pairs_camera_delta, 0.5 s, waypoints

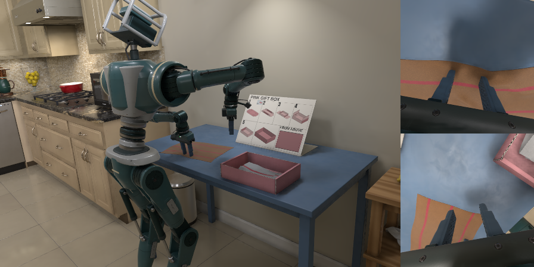R 155 -15 1557, 3 95 31, -3 31 -95, 44. L -67 106 1678, 18 91 37, -68 -16 72, 44. Base. Camera 1374, -7 -96 -28

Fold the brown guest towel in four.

R: position x=-13 y=-7 z=+44 rotation rx=-0.9 ry=-7.8 rz=-2.8 | L: position x=-1 y=+3 z=+0 rotation rx=-0.5 ry=+0.1 rz=-0.1 grip=+1
